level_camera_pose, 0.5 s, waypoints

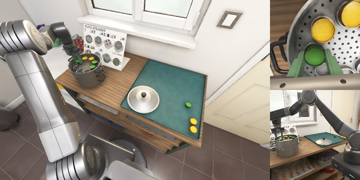R -426 515 647, 0 100 0, 89 -1 -45, 38. Base. Camera 1446, 0 81 59, 100 0 0
R393629412500600500589499455038 B500500500

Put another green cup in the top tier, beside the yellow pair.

R393629412500600500589500455049 B499499500
